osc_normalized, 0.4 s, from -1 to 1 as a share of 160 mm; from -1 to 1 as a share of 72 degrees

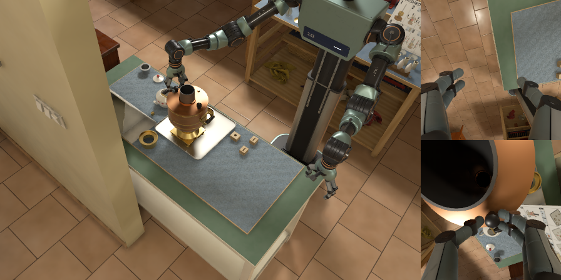R 588 -496 310, 0 0 -100, 90 -43 0, 23, tips 0 -20 145, 12 20 147, -12 19 146. L 661 332 381, 1 1 -100, -27 -96 -1, 92, tips 0 55 145, 12 -55 146, -12 -54 147. Base. Camera 1549 466 1664, -48 -37 -80, -64 77 4

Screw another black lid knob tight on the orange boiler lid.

[0.001, -0.010, -0.002, 0.001, 0.001, 0.627, 0.69, 0.000, 0.009, 0.001, 0.000, -0.011, -0.002, 0.000, -0.011, 0.000, 0.000, 0.000, 0.000, 0.000, 0.000, 0.000, -0.46, 0.000, 0.000, 0.000, 0.000, 0.000, 0.000, 0.000, 0.000, 0.000, 0.000, 0.000, 0.000]
